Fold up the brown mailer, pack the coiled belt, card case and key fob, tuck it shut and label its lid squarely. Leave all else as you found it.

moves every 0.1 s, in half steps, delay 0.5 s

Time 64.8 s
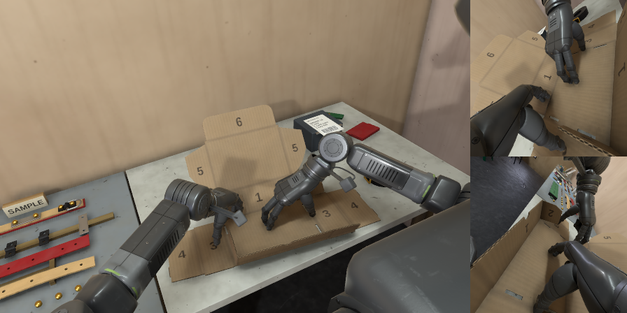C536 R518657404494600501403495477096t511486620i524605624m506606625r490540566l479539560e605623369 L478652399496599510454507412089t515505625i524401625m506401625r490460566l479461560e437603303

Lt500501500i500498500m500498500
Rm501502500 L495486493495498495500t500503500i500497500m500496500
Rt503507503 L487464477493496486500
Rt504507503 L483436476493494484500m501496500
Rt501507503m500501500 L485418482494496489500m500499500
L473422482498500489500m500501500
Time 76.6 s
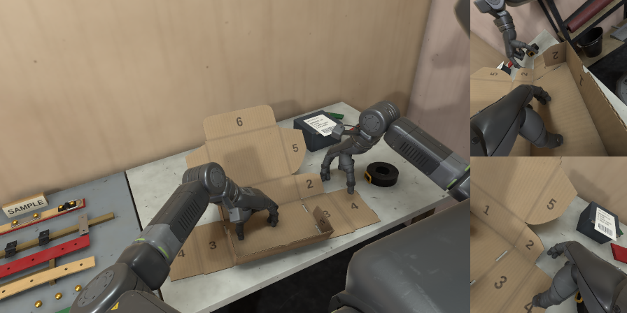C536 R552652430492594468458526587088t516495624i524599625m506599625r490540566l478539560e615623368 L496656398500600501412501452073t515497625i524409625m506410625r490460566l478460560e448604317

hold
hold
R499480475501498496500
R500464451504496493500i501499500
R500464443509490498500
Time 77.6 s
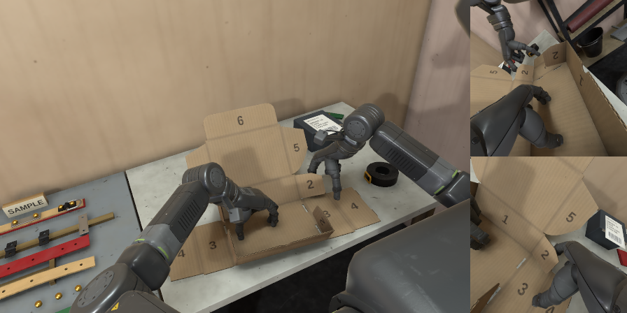C536 R543649422494595470458525587088t516495624i523599625m506599625r490540566l478539560e611625367 L496656398500600501412501452073t515497624i524409625m506410625r490460566l478460560e448604317

R474512488520468504500
R474514498520468500500
R472518506523468499500
R469520512523470497500
R464524517524476493500
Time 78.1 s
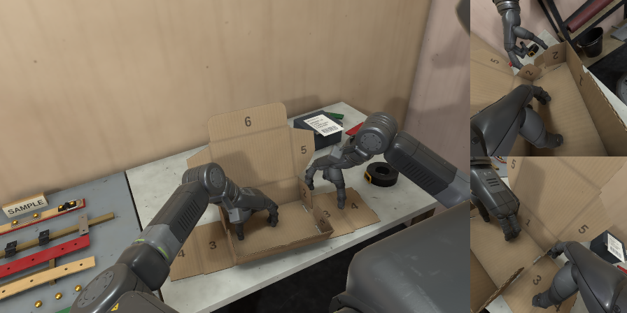C536 R540645412493598483439509579088t516495624i523598625m506599625r490540566l478539560e617628361 L496656398500600502412501452073t515497624i524409625m506409625r490460566l478460560e448604317

R461526518523482491500i500501500
R474518515514490493500
R488508508505496497500i499500500
hold
hold
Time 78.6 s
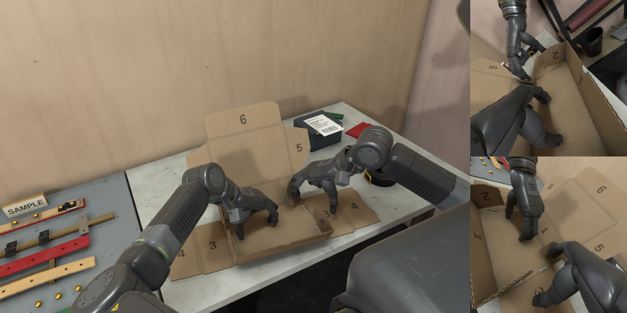C536 R533649411494600501419495559088t516495624i524598625m506598625r490540566l478539560e619628360 L496656398500600501412501452073t515497624i524409625m506409625r490460566l478460560e448604317

Rm500502500 Lt496498499
hold
hold
Lt496498500
Rm500502500
hold
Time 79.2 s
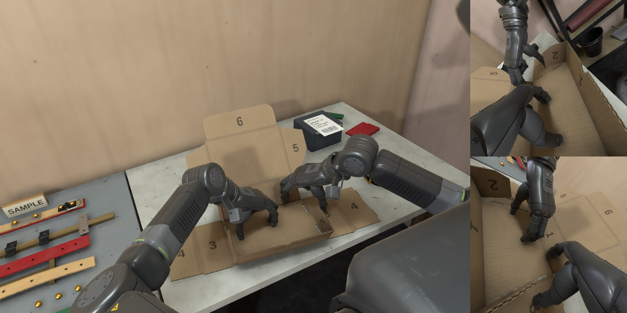C536 R528653414499599512414493551088t516495624i524598625m506598625r490540566l478539560e615628362 L496656398500600501412501452073t515497624i524409625m506409625r490460566l478460560e448604317

Rm500503500 Lt496498501
Lm501492502
hold
R499500504
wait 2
Lm500492501
Rm500501500
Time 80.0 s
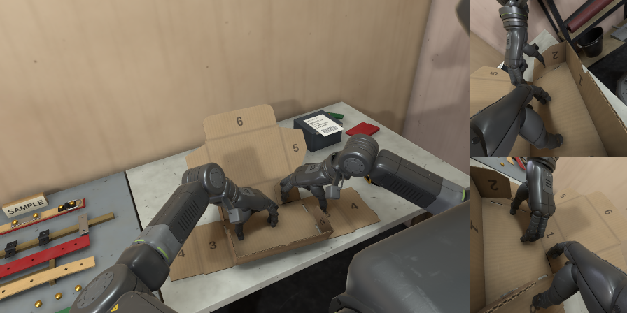C536 R528653414498599512414493551088t516495624i523598625m506599625r490540566l478539560e615628362 L496656398500600501412501452073t515497624i524409625m506409625r490460566l478460560e448604317

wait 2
R513480495493504505500t499496500i500504500m499505500
R527454488486506509500
R527428488486506509500m499505500
R524418493490502506500m500501500 Lt496499499
R542428497494498509500m501499500 Lm501492501
R568454498495494511500m501498500
R591474497497490516500 Lt497499500
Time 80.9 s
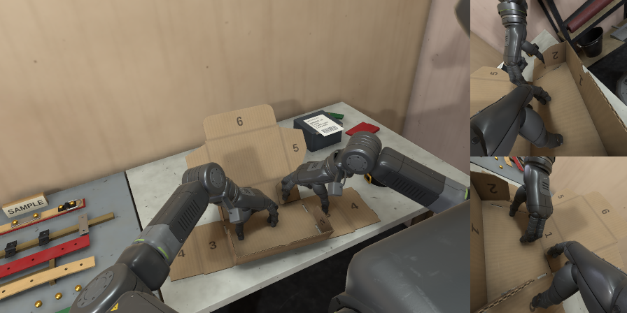C536 R530649413496600509415492552093t515493624i524601625m506602625r490540566l478539560e616628362 L496656398500600501412501452073t515497625i524409625m506409625r490460566l478460560e448604317

R593484498499488516500m500499500
R560490499500492510500
R520496500
Lt497498501
hold
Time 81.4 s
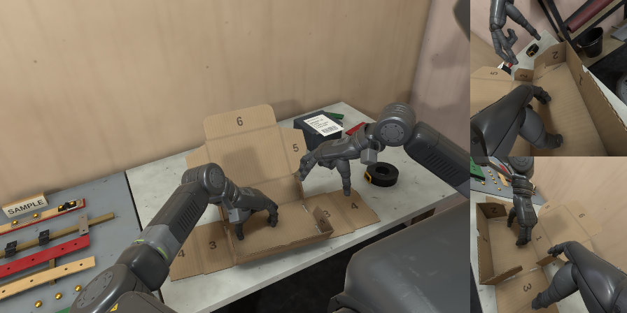C536 R542633410487599502415488552096t514491624i524602625m507603625r490540566l478539560e626624363 L496656398500600502412501452073t515497624i524409625m506409625r490460566l478460560e448604317

R497502503500500500500 Lm500492502
hold
hold
L497516493t497501500i500497500m500488501
L501504488496504499500
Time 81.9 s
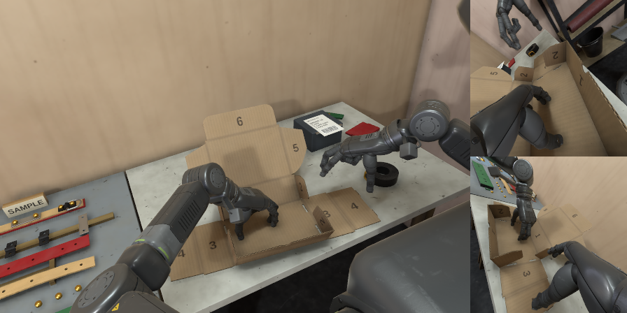C536 R552631410481598502414482548096t514491624i524602625m506603625r490540566l478539560e639621358 L496656398500600501412501452073t515497624i524409625m506409625r490460566l478460560e448604317

L520500463496512499500t498503500m501488501
L538498437498518502500t501502500
L545498424498516502500t502495501i500503501m500502500r500500499
L540498429498510502500t503482500i499509501m500512500r500500497l501500498e482502471
L532498439500502500500t503468497i499516500m500520499
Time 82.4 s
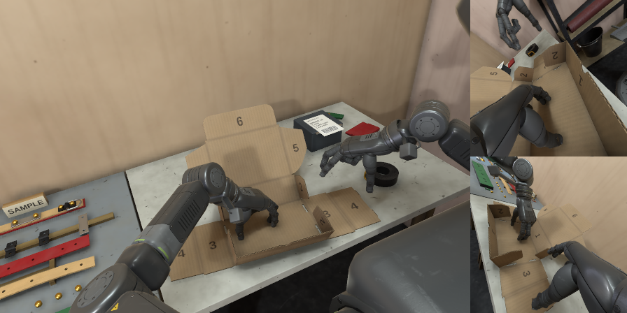C536 R552632410481598502414482548096t514491624i524602625m506603625r490540566l478539560e639621358 L496656398500600501412501453076t513497625i524408625m506406626r490460566l478460560e447604317

L526498446500496500500t503465494i499518499m500520498r500500497l501500497
L523500450498492500500t500517499i501491499m500499499r500500502l500500501
L523500452498490500500i501485500m500491500r500500502
L523498452500490500500
L523498452500492500500t499513499i500494499r500500501
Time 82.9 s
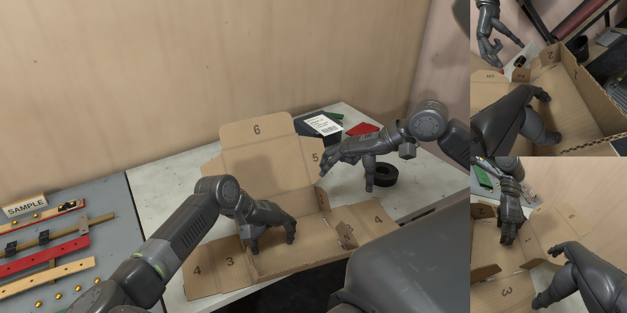C536 R552631410481598502414482548096t514491624i524602625m506603625r490540566l478539560e639621358 L505656383500600500407500462065t515488625i523412626m506404626r490460565l479460559e444605311

L523498452500492500500t500504500i500499500
L522498456500492500500
L515500470500494500500
hold
hold
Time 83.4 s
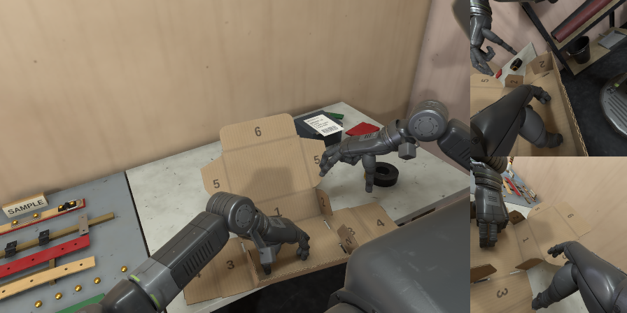C536 R552632410481598501414482548096t514491624i524602625m506603625r490540566l478539560e639621358 L511656371500600500411500455076t515498624i524407625m506407625r490460565l479460559e440607303

hold
hold
L498498498
L499496496
hold
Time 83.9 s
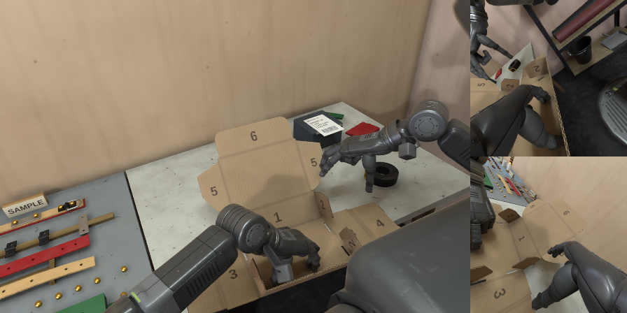C536 R552632410481598502414482548096t514491624i524602625m506603625r490540566l478539560e639621358 L515656364500600500413500451079t515500624i524407625m506407625r490460566l479460559e439609298

L501498496
hold
hold
hold
R519518467502486500500t501506500i500496500m500496500
R541536435505470503500m500495500
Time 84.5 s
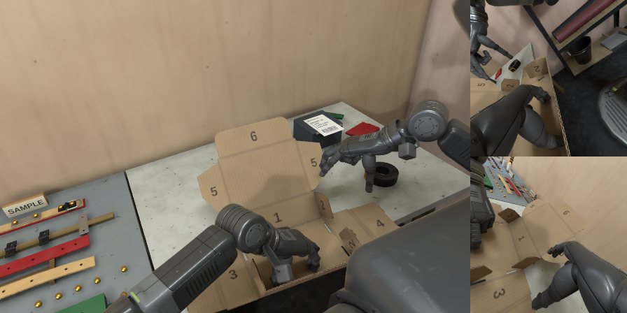C536 R552632410481598502414482548096t514491624i524602625m506603625r490540566l478539560e639621358 L515656363500600500413500451079t515500624i524407625m506407625r490460566l479460559e439609298

R553546417507462504500t500505500i500496500m500495500
R553544417507460504500t500504500i500496500m500495500 L500498498
R550546419507460504500i500496500m500495500e563480434
R548546422507462504500t500506501i500499500m500498500e553480436
R542546429505466503500t500515501i500495501m500494500r500501498l500500498
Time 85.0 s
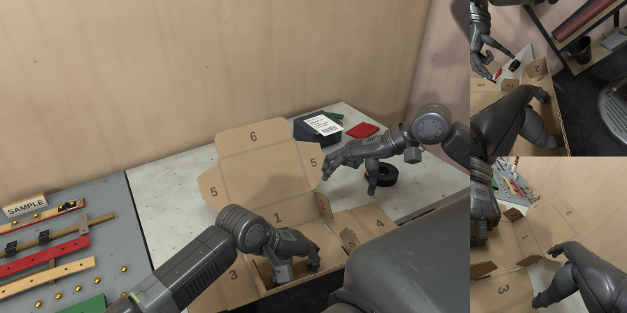C536 R554634406480598501411482542090t515495624i523600626m506600625r490540566l478539560e641621356 L515656363500600500413500451079t515500624i524407625m506407625r490460566l479460559e439609298

R535546442504472501500t500503500i500499500m500499500r500501500l501500500
R520552465502482500500t500496500r500500501
R506552491t500492499m500502500r500500501l500500501
R496536509500496500500
R489518520500494500500
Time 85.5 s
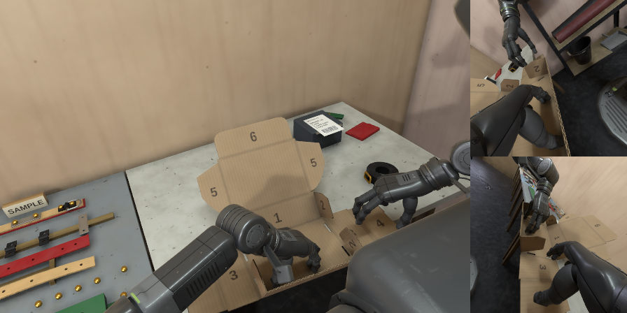C536 R568646386476597501403476509078t515502625i523595626m506594625r490540566l478539560e659616338 L515656363500600500413500451079t515500624i524407625m506407625r490460566l479460559e439609298

R488504526500492498500t500499500
R488500526500492498500
R488498526500492500500
R489498524500492500500
R492498517
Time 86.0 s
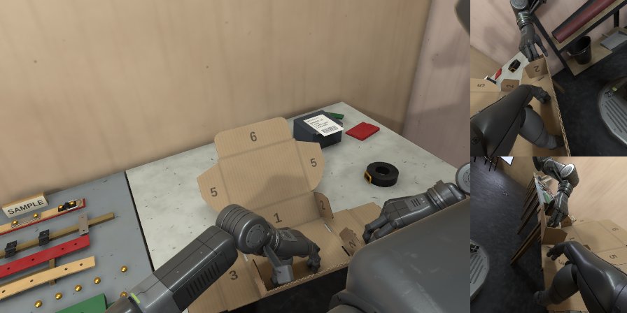C536 R571657381475597499403475497077t515501624i523593626m506593625r490541566l478539560e662616332 L515656363500600500413500451079t515500624i524407625m506407625r490460566l479460559e439609298

R497498505500498500500
R498498500
hold
hold
hold
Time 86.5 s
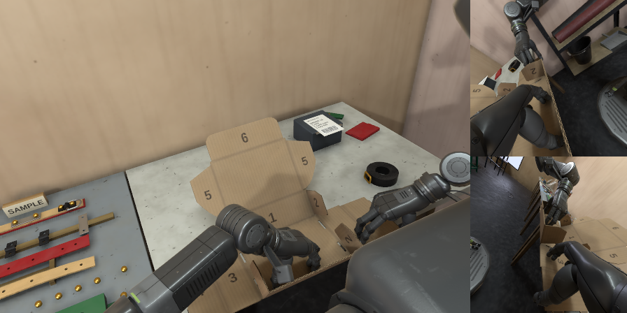C536 R568658387476597498403476490078t515500624i523593626m506593625r490541566l478539560e657618339 L515656363500600500413500451079t515500624i524407625m506407625r490460566l479460559e439609298

hold
R498496498
R499496496
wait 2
R498498500
hold
R502498498 L499486504500496500500
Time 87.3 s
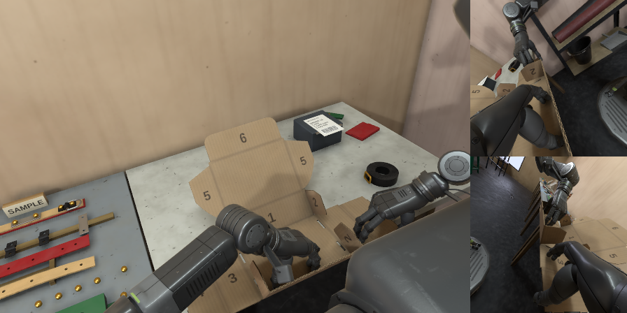C536 R568658387476597498404476489078t515500624i523593626m506593625r490541566l478539560e656619340 L515656363500600500413500451079t515500624i524407625m506407625r490460566l479460559e439609298

R509498496 L499458516500488500500
R515500495 L497428524500482500500
R519502498 L493410523500484500500
R518502502 L482406515500490500500
R519500506 L468412505e474452507
R518500510 L449432491
R516500510 L425462476
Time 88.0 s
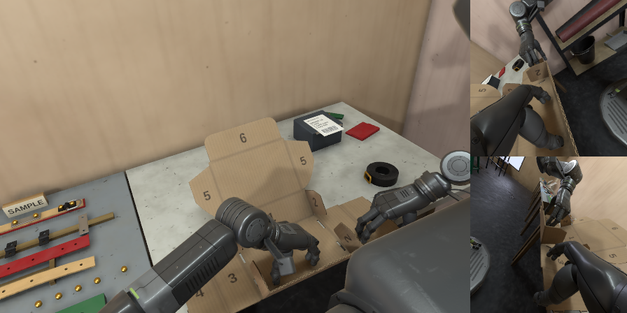C536 R569657387476597498404476489078t515500624i523593626m506593625r490541566l478539560e657618339 L515650365500600500416500446079t515500624i524407626m506407625r490460566l479460559e439608299

R514500509 L408484464
R512500511 L399496458
R507500514 L399500458
R499500516 L398500459
R494500517 L404510461501498496500
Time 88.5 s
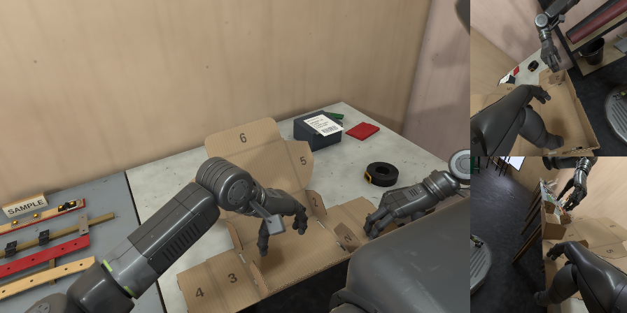C536 R575658388476597498404476489078t515500624i523593626m506593625r490541566l478539560e659616338 L507630367500600500419500441079t515500624i524407626m506407625r490460566l479460559e434598302

R490500518 L418532464506494491500
R488500520 L432556465512492484500
R488500518 L445580470517488479500
R490500516 L456590474519486478500
L469584481514490483500
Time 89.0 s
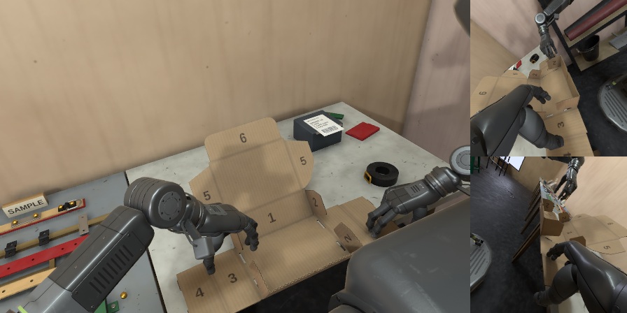C536 R576659392476597497404476489078t515500624i523593626m506593625r490541566l478539560e659616339 L482629356500600500419500441079t515500624i524407626m506407625r490460566l479460559e423590280

L480574489508494490500
L495564497505498497500e508522500
L500552500e505518505
L502526500
hold
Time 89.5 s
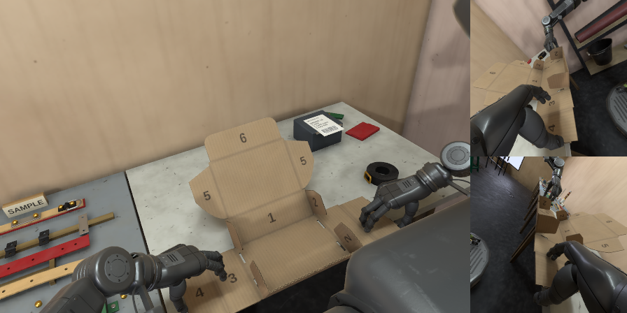C536 R574659396476597498404476489078t515500624i523593626m506593625r490541566l478539560e656617343 L467647349515598513427520435079t515500624i524407626m506407625r490460566l479460559e422587257

hold
hold
hold
hold
R502500502 L500498502
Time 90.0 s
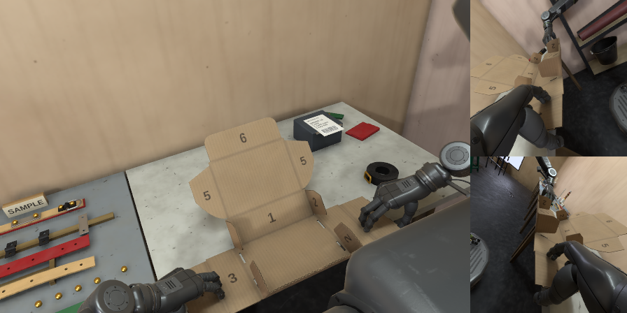C536 R574659396476597498404476489078t515500624i523593626m506593625r490541566l478539560e655618343 L466659348518597516428524435079t515500624i524407626m506406625r490460566l479460559e424592255

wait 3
R487498495 L515498507
R474498488500500498500 L528496514498500502500
R470494487501500488500 L532494515492500508500
R473490490503500478500 L526490514484500515500t500499500
R475488491502500470500 L526486514479500522500
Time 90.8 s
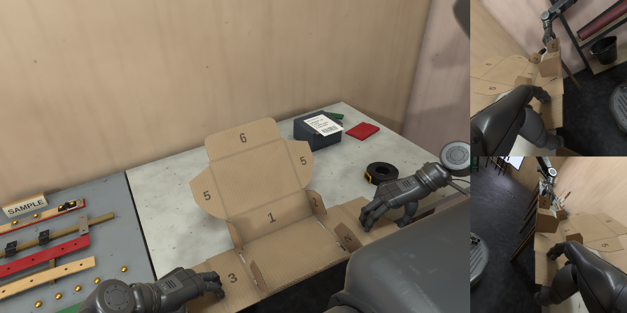C536 R574659397476597498404476489078t515500624i523593626m506593625r490541566l478539560e655618343 L466659348518597516428524435079t515500624i524407626m506406625r490460566l479460559e424592256

R475486491503500466500m500499500 L524484513476500525500t502493501
R473484490504500464500t502514502i500497500m500497500r500500499l501500499 L526482514476500527500t503490502
R473482490503500468500t503523503i500493501m500493500r500500497l501500497 L526480514478500524500t504488502
R477476491501500486500t504532502i500490501m500489500 L522474513490498510500t505485502
R482472490498500508500t504530502m500493499r500500497l501500497 L519470508506500493500t506482502
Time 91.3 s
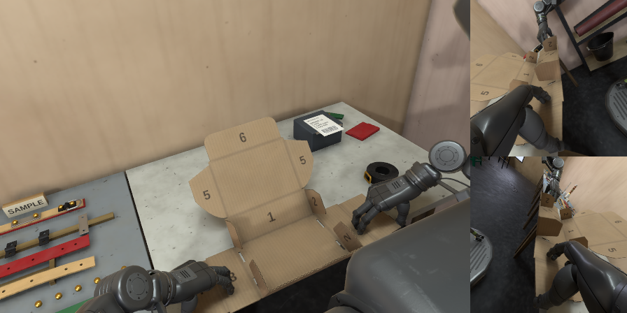C536 R569658395487599499402487489084t513494623i523593626m506593625r490541566l478539560e654618346 L471658350510599509427513433085t513506623i524407626m506407625r490460566l479460559e424593260

R486470489494500525500t505508501i500506499m500508500r500500502l500500502 L516468503517500479500t506481502
R490472490495500532500t505503501r500500502l500500502 L515472499520500476500t505482501
R493482494497500522500t505500501l500500503 L510482500514500483500t504484501
Rt504502501r500500501
Rt504504501
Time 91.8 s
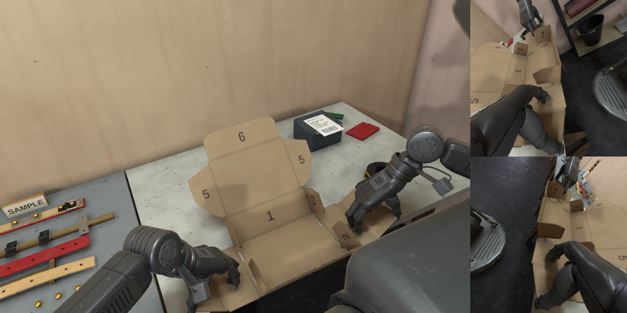C536 R566652394510600502401510489073t511497624i523585627m506584625r490540563l479539557e648616356 L473652352492600494426490433087t512508623i524407626m506406625r490460566l479460559e424594272

Lt502495501
Rt503506501 L502502500t502497501
R497500503 L499502506t501499501
R486500526497500503500 L490500528500498498500t501499501
R475500550t501506500 L482500553503498497500t500499501
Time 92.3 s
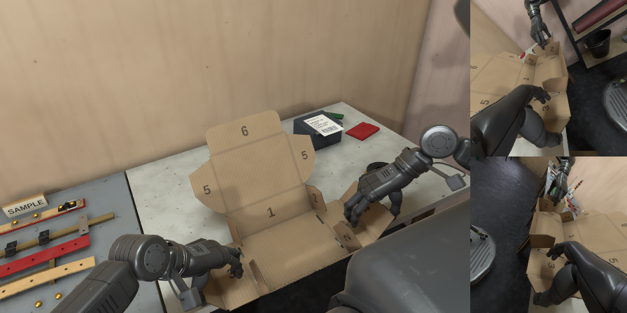C536 R564647392494600500401494489080t515498624i523593625m506594625r490540565l479539560e651615353 L476647353505600505426507433072t516493624i524407626m506406625r490460566l479460559e423592266

R468500565499500504500t501507500 L477500567503500495500t500498500
R467500567501500504500t500507500 L475500570t500497500
R467498567499500506500 L475500570503500497500t500497500
R468498565499500506500t499506501 L475498568505500497500e511510552
R468498565 L475498566505500497500
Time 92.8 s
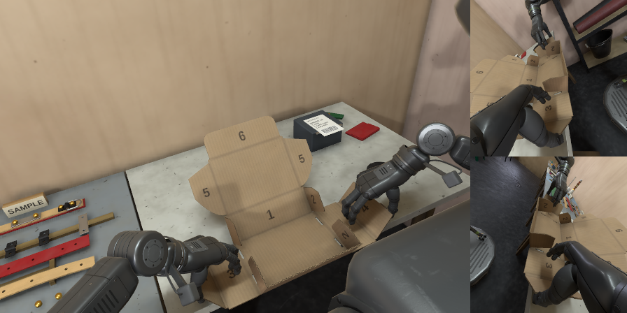C536 R562647396492600500401492489080t517498624i523593625m506594625r490540566l479539560e649616354 L474647356505600505426507433076t517497625i524407626m506406625r490460566l479460559e423592268

R471498557501500504500 L477498560503500497500
R482498535 L488500536
Rt500504501 L497500514t500496501
hold
R499502496 Lt500496501
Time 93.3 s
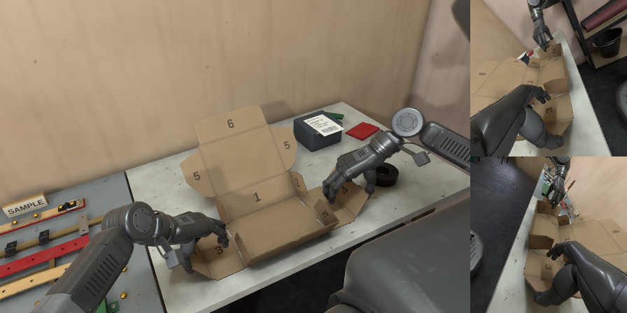C536 R554646413489599499401489489077t516501624i523593625m506594625r490540566l479539560e637617364 L468646374508599507426511433078t516500624i524407626m506406625r490460566l479460559e426596280

R498502498t501504501
R495498497498502510500 L508496502508500493500
R489490494497502524500t502504501 L513490505516500481500
R486486491497502534500 L518486504524498475500
R484486488496502538500 L518486504526496473500
